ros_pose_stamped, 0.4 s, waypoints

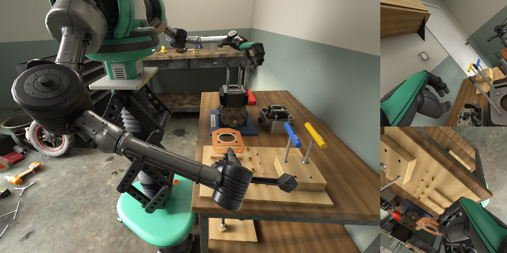R 371 -321 901, 2 100 5, 0 5 -100, 0, tips 15 39 124, 24 50 125, 5 50 124, -10 42 59, -22 41 54. L 533 163 1043, 33 -49 -81, -41 70 -59, 16, tips 15 -32 125, 24 -63 126, 6 -63 125, -10 -40 66, -21 -39 59. Base. Camera 313 -736 1242, -11 85 -51, 99 9 -6
right_pose: {position: {x: 0.3709, y: -0.3212, z: 0.9013}, orientation: {x: -0.690, y: 0.007, z: -0.008, w: 0.724}}
right_gripper: {position: 0.0000}
right_thumb: {thumb_x: 0.0150, thumb_y: 0.0394, thumb_z: 0.1238}
right_index: {index_x: 0.0237, index_y: 0.0498, index_z: 0.1251}
right_middle: {middle_x: 0.0051, middle_y: 0.0504, middle_z: 0.1241}
right_ring: {ring_x: -0.0100, ring_y: 0.0421, ring_z: 0.0590}
right_little: {little_x: -0.0215, little_y: 0.0411, little_z: 0.0536}
left_pose: {position: {x: 0.5327, y: 0.1631, z: 1.0427}, orientation: {x: -0.254, y: 0.916, z: -0.294, w: 0.098}}
left_gripper: {position: 0.0161}
left_thumb: {thumb_x: 0.0150, thumb_y: -0.0315, thumb_z: 0.1247}
left_index: {index_x: 0.0240, index_y: -0.0625, index_z: 0.1256}
left_middle: {middle_x: 0.0063, middle_y: -0.0627, middle_z: 0.1250}
left_ring: {ring_x: -0.0102, ring_y: -0.0401, ring_z: 0.0661}
left_little: {little_x: -0.0211, little_y: -0.0395, little_z: 0.0592}
base: {forward: 0.0000, left: 0.0000, turn_left: 0.000}

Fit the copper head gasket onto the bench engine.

right_pose: {position: {x: 0.3745, y: -0.3120, z: 0.9151}, orientation: {x: -0.688, y: 0.009, z: -0.007, w: 0.726}}
right_thumb: {thumb_x: 0.0185, thumb_y: 0.0669, thumb_z: 0.1104}
right_index: {index_x: 0.0202, index_y: 0.0377, index_z: 0.1194}
right_middle: {middle_x: 0.0053, middle_y: 0.0395, middle_z: 0.1181}
right_ring: {ring_x: -0.0103, ring_y: 0.0419, ring_z: 0.0583}
right_little: {little_x: -0.0216, little_y: 0.0410, little_z: 0.0523}
left_pose: {position: {x: 0.5328, y: 0.1633, z: 1.0426}, orientation: {x: -0.254, y: 0.916, z: -0.294, w: 0.098}}
left_thumb: {thumb_x: 0.0149, thumb_y: -0.0316, thumb_z: 0.1248}
left_index: {index_x: 0.0242, index_y: -0.0631, index_z: 0.1254}
left_middle: {middle_x: 0.0063, middle_y: -0.0630, middle_z: 0.1251}
left_ring: {ring_x: -0.0102, ring_y: -0.0402, ring_z: 0.0657}
left_little: {little_x: -0.0215, little_y: -0.0394, little_z: 0.0586}
base: {forward: 0.0001, left: 0.0000, turn_left: 0.000}
